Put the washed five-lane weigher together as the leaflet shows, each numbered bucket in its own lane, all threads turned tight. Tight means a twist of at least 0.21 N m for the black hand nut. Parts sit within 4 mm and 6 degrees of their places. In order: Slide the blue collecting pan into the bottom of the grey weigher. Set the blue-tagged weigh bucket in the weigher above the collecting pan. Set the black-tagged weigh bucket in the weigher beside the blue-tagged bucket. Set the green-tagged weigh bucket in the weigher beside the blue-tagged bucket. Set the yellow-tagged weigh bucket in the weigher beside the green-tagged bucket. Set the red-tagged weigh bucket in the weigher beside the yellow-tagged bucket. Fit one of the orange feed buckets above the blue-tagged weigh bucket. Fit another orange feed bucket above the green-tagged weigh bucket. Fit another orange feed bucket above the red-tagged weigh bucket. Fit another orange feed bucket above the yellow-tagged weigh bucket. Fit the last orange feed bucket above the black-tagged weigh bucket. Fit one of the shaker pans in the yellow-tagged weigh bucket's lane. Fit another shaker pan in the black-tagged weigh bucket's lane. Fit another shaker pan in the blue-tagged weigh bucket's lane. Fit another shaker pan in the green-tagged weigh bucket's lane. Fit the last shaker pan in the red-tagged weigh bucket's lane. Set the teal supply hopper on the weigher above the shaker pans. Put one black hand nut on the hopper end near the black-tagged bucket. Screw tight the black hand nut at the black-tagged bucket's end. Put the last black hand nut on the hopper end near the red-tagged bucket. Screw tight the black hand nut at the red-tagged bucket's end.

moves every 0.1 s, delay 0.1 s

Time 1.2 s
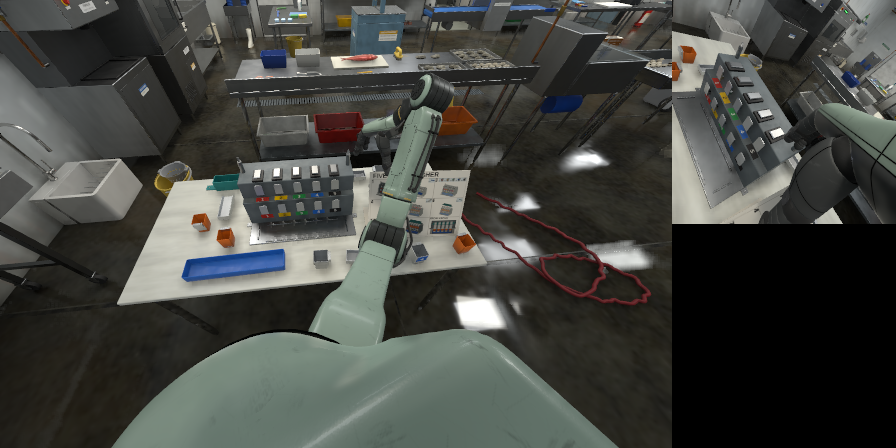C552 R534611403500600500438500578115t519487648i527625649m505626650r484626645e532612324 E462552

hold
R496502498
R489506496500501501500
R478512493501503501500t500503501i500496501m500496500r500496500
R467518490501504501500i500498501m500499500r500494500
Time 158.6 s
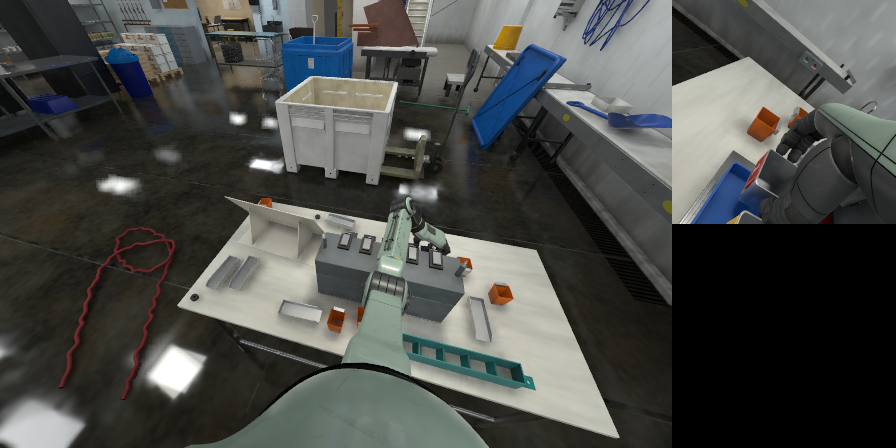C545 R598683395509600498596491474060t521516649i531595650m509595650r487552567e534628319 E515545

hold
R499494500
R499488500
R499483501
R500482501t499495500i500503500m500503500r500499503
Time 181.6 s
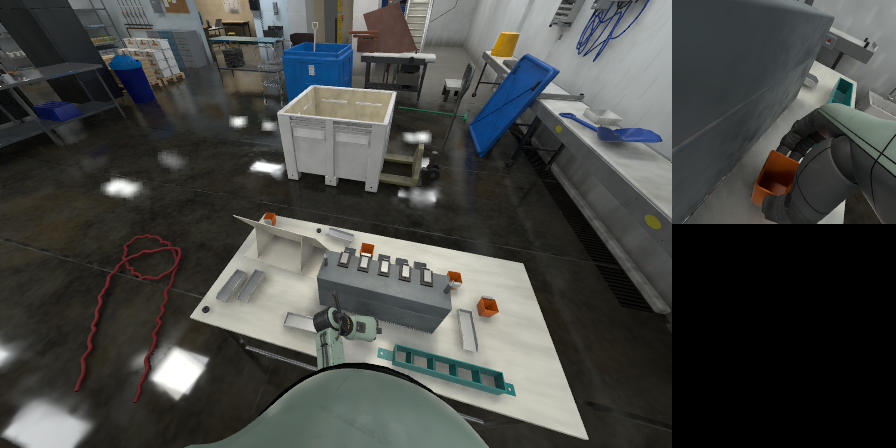C545 R530730338503597525599500490050t520521648i531590650m508589650r487549575e509668237 E515545

Rr500500497
R500497500r500501497
R500490500r500501497
R500479499
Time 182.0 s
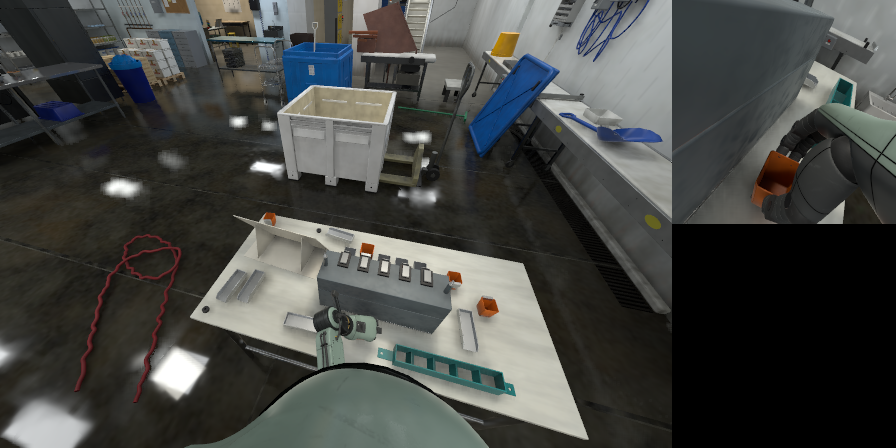C545 R530729338503597525599500490050t520521648i530590650m508589650r487549571e509668237 E515545

R501465498r500501497
R503453497501500499500
R505445496501500498500
R507441494501501497500t500516498r499501499
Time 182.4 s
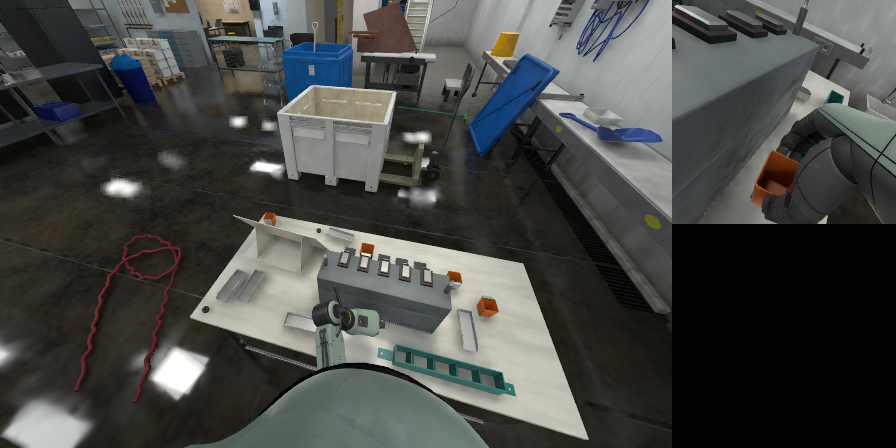C545 R531712337503596527599499490050t520521648i530590650m508589650r487551568e509668236 E515545

R510440492502501496500
R514441492503501495500
R518442493504501493500
R521444495504502492500
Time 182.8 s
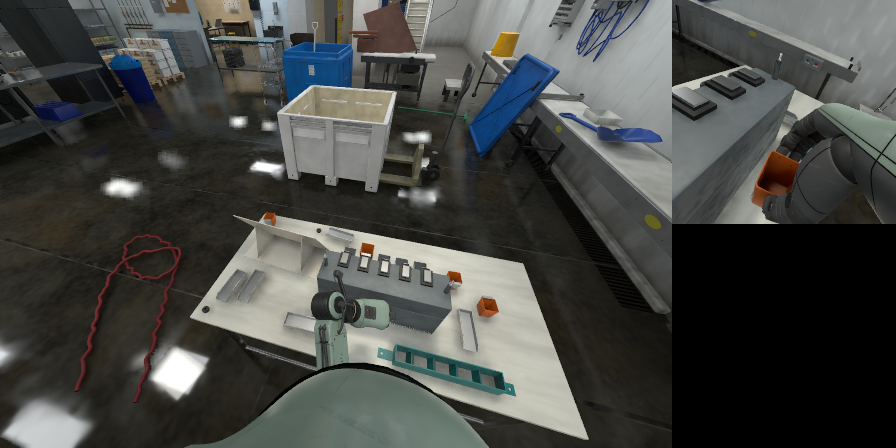C545 R537685334510595531599494488050t519521649i530590650m508589650r486551567e509668236 E515545

R525446500505502491500
R529448507506502489500
R532454517506503488500
R533461528506503489500
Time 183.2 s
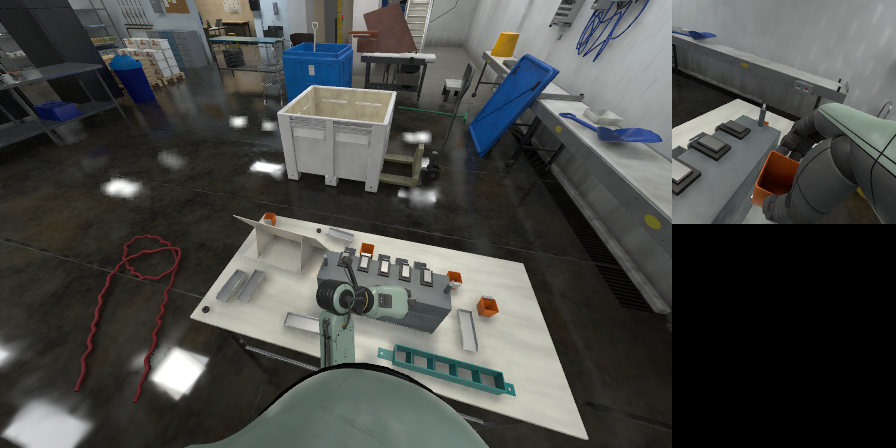C545 R549662335523590538597481485050t519521649i530589650m508589650r486551567e508668242 E515545

R532471539506503490500
R530480548505502491500
R526488554504502493500
R521495558503502496500
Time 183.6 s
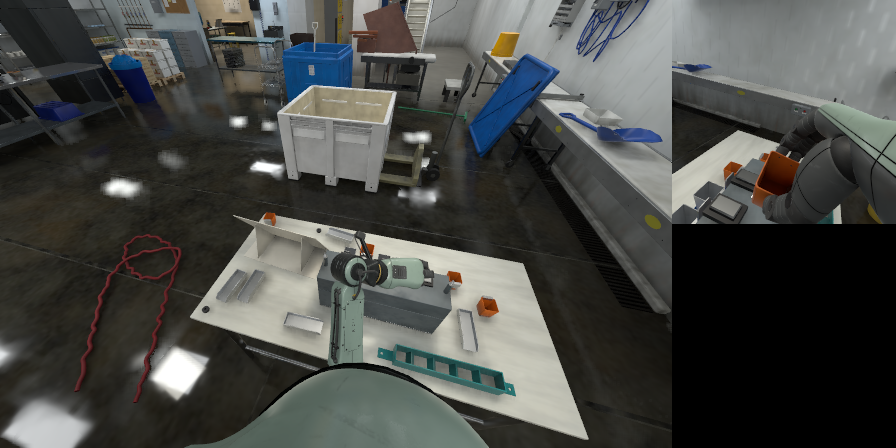C545 R563650353536583543593470479050t519521649i530589650m508589650r486551567e509666260 E515545

R516501560502502498500
R512506561501502500500
R508511560500502502500t502516498
R504515557498501504500
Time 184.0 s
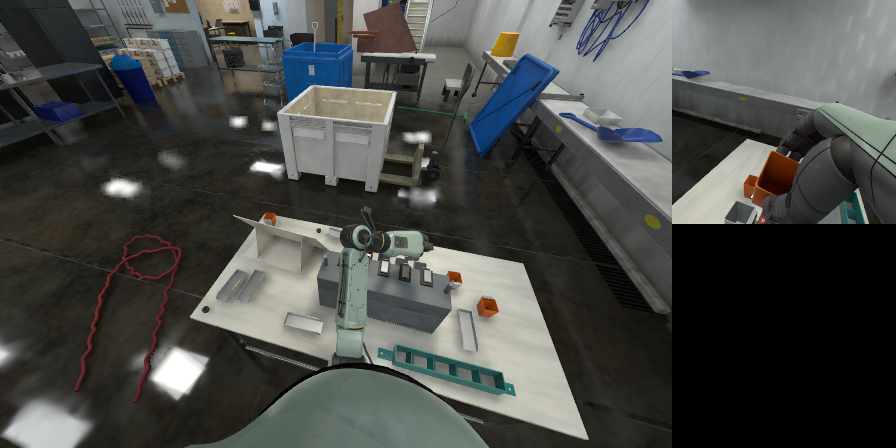C545 R569652379539582542592469475050t519521649i530589650m508589650r486551567e512660281 E515545

R499519551497501507500
R496522546496501509500
R490526537495501512500
R485531526494501515500
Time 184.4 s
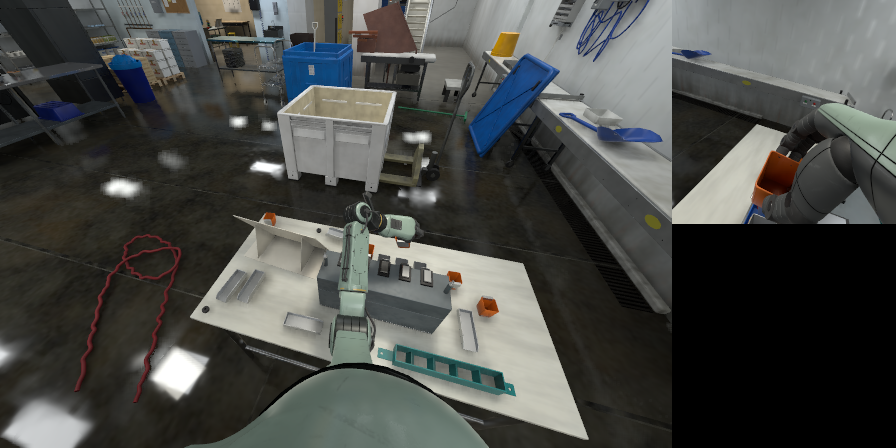C545 R568661400530588536594478475050t519521649i530590650m508589650r486551567e514649301 E515545

R482535511494500516500
R481537496494500516500
R485531490495500512500
R491522491497500507500
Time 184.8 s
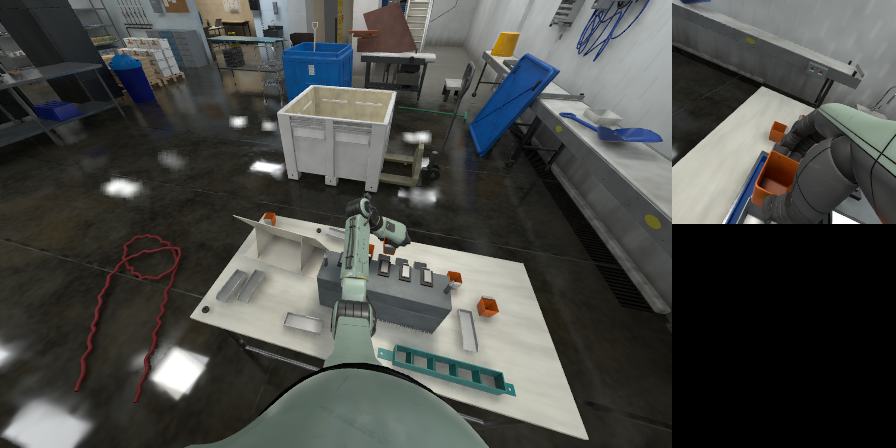C545 R560677403510596527597497475050t519521649i530590650m508589650r486551567e515644308 E515545

R496512495
R499505498
hold
hold
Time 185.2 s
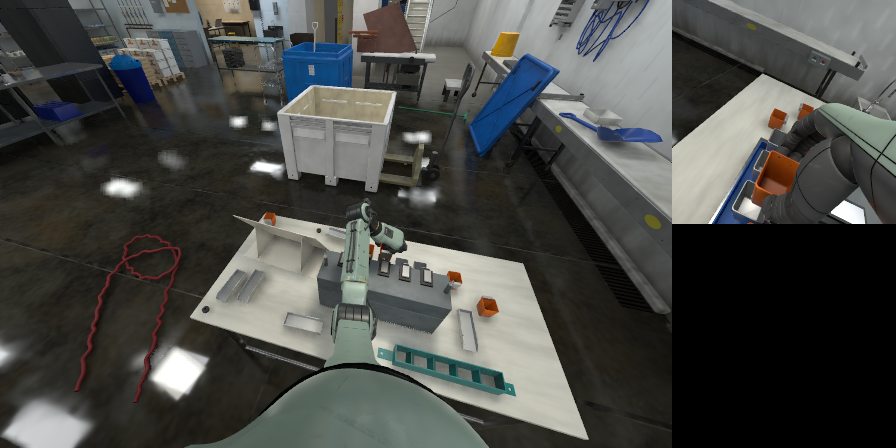C545 R558681401506596526597500475050t519521649i530590650m508589650r486551567e515645306 E515545

hold
R499500499
R499501497500501500500
R499502495
R499502495
R498502495500500501500
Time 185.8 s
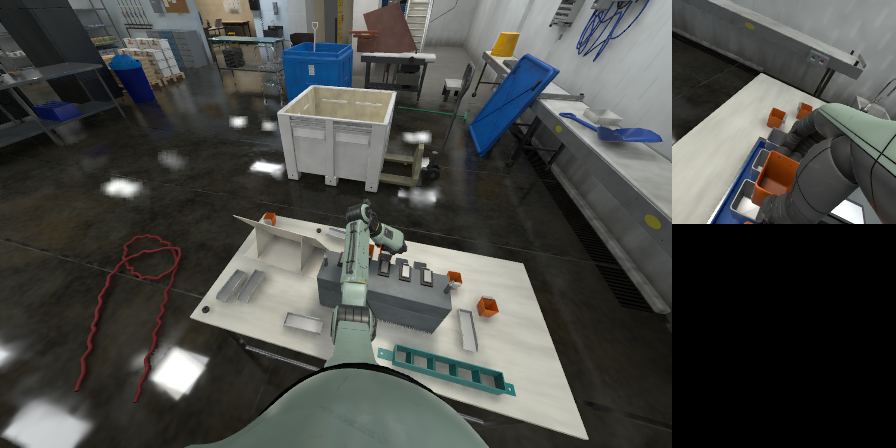C545 R558682400506596526597500474050t519521649i530590650m508589650r486551567e515646305 E515545

R498503495
R500504496
R500505498499501500500
R500505500
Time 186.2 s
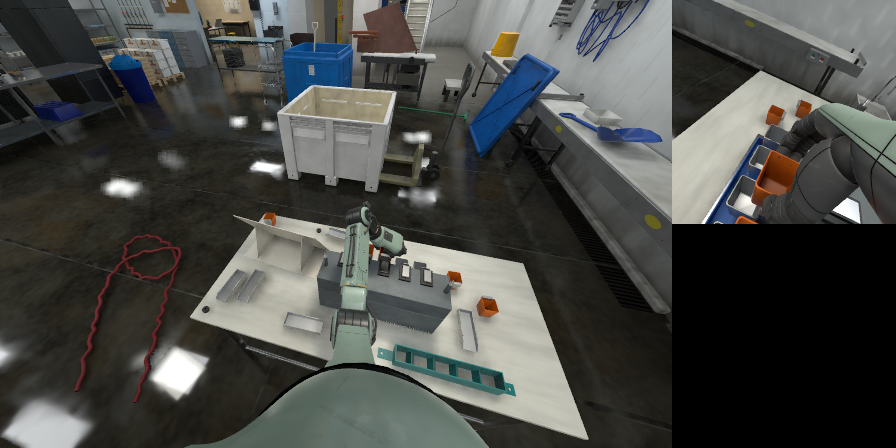C545 R557683398506596526597501474050t519521649i530590650m508589650r486551567e515647304 E515545

R500506500
R500505499
R500505499
R500505499
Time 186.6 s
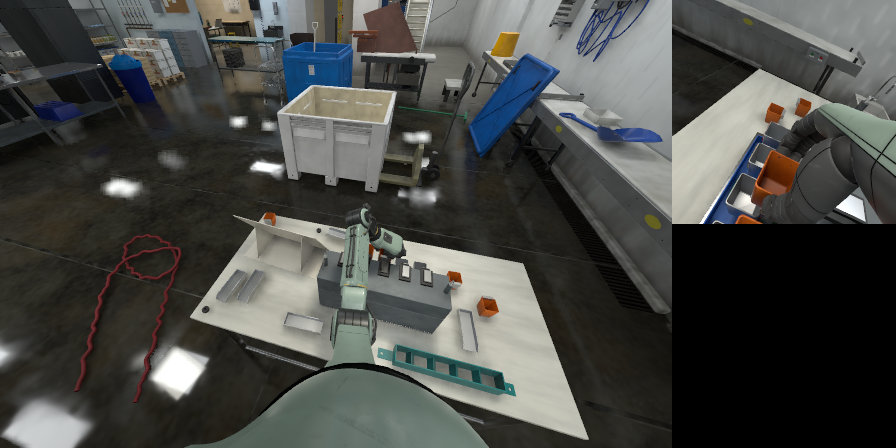C545 R557686398506597525596501473050t519521649i531590650m508589650r486551567e515647304 E515545

R499506500
R499506500
hold
hold
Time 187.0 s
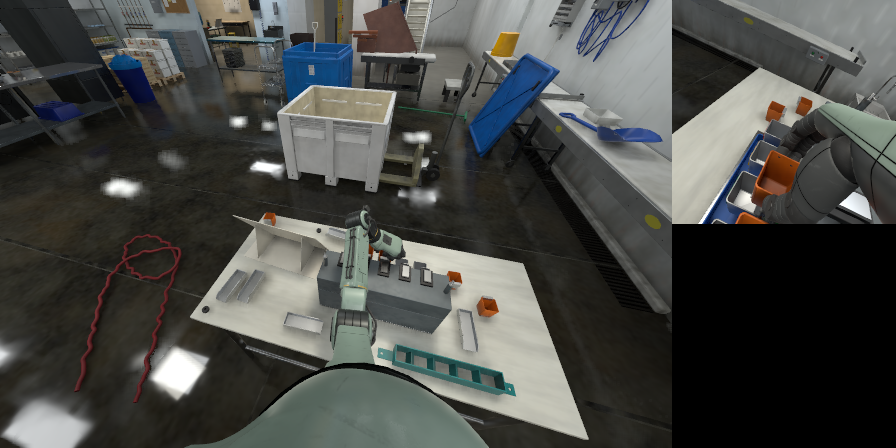C545 R557688398506597525596501473050t519521649i531590650m508589650r486551567e514647303 E515545

hold
R500500499t501509498i500495499m500496499
Rt500502500i500499500m500499500
Rt500499500i500501500m500501500
hold
Rt500499500i500501500m500501500
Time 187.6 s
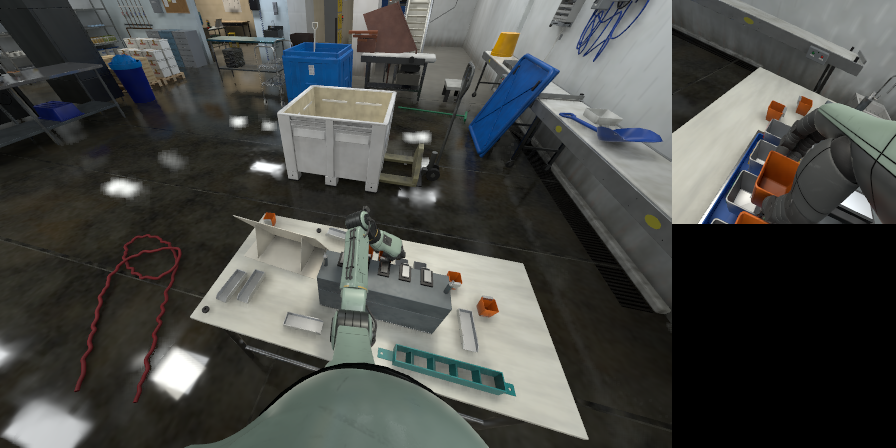C545 R557689398506597525596501473053t519519649i531591650m508591650r486551567e515647303 E515545

Ri500501500m500501500
Rt500497500i500504500m500504500
Rt500497500
Rt500498500r500499501
Rt501500500r500498506
